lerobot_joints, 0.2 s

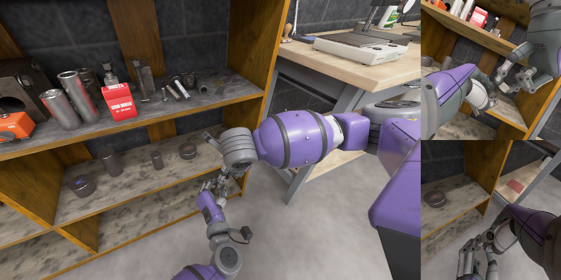R joints 89 70 -73 130 -137 92 -36, 452 -284 627, 17 29 -94, 20 -95 -25, 17, tips 15 23 124, 15 65 125, 7 44 69, -10 40 61. L joints 61 -6 -86 71 -72 -56 162, 460 -267 585, 48 -81 -33, -86 -37 -35, 12, tips 16 -33 124, 23 -59 125, 6 -59 125, -10 -43 56. Torso joints 199. Head -36 42. Camera 215 -49 1084, 60 -44 -67, -59 -81 0
{"right_j1.pos": 89.2, "right_j2.pos": 69.7, "right_j3.pos": -73.2, "right_j4.pos": 129.9, "right_j5.pos": -137.4, "right_j6.pos": 92.5, "right_j7.pos": -35.5, "right_grip.pos": 18, "right_thumb_x.pos": 14.8, "right_thumb_y.pos": 22.8, "right_thumb_z.pos": 124.1, "right_index_x.pos": 14.9, "right_index_y.pos": 65.4, "right_index_z.pos": 125.3, "right_middle_x.pos": 6.8, "right_middle_y.pos": 44.0, "right_middle_z.pos": 69.4, "right_ring_x.pos": -10.3, "right_ring_y.pos": 40.2, "right_ring_z.pos": 61.3, "left_j1.pos": 61.5, "left_j2.pos": -5.7, "left_j3.pos": -85.6, "left_j4.pos": 71.1, "left_j5.pos": -71.8, "left_j6.pos": -55.8, "left_j7.pos": 162.4, "left_grip.pos": 12, "left_thumb_x.pos": 15.5, "left_thumb_y.pos": -32.5, "left_thumb_z.pos": 123.7, "left_index_x.pos": 23.2, "left_index_y.pos": -59.5, "left_index_z.pos": 125.0, "left_middle_x.pos": 5.8, "left_middle_y.pos": -59.2, "left_middle_z.pos": 124.7, "left_ring_x.pos": -9.8, "left_ring_y.pos": -43.2, "left_ring_z.pos": 56.0, "t1.pos": 199.3, "pan.pos": -36.2, "tilt.pos": 42.1}

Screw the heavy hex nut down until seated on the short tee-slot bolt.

{"right_j1.pos": 89.3, "right_j2.pos": 69.1, "right_j3.pos": -72.8, "right_j4.pos": 129.4, "right_j5.pos": -136.5, "right_j6.pos": 93.5, "right_j7.pos": -34.0, "right_grip.pos": 2, "right_thumb_x.pos": 15.7, "right_thumb_y.pos": 35.0, "right_thumb_z.pos": 121.5, "right_index_x.pos": 16.8, "right_index_y.pos": 54.6, "right_index_z.pos": 122.1, "right_middle_x.pos": 6.7, "right_middle_y.pos": 43.9, "right_middle_z.pos": 68.2, "right_ring_x.pos": -10.3, "right_ring_y.pos": 40.2, "right_ring_z.pos": 59.3, "left_j1.pos": 61.4, "left_j2.pos": -5.6, "left_j3.pos": -85.6, "left_j4.pos": 71.4, "left_j5.pos": -71.8, "left_j6.pos": -55.9, "left_j7.pos": 162.2, "left_grip.pos": 0, "left_thumb_x.pos": 18.7, "left_thumb_y.pos": -57.5, "left_thumb_z.pos": 113.7, "left_index_x.pos": 21.7, "left_index_y.pos": -48.5, "left_index_z.pos": 121.0, "left_middle_x.pos": 5.2, "left_middle_y.pos": -48.6, "left_middle_z.pos": 119.8, "left_ring_x.pos": -9.8, "left_ring_y.pos": -43.2, "left_ring_z.pos": 56.0, "t1.pos": 199.4, "pan.pos": -36.2, "tilt.pos": 42.1}
